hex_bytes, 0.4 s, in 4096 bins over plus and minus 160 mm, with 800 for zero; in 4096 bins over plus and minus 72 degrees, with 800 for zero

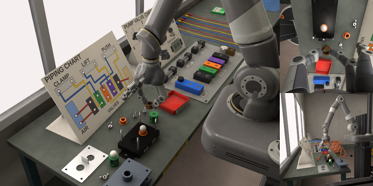R 36 755 953, 0 100 0, -83 0 55, 24, tips 0 -25 176, 30 101 174, 0 22 178, -30 99 175. Camera 1671, 0 60 80, 100 0 0

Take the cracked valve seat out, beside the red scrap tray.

3F1873B89800800800F148008008008007D780C8008008008007DA813
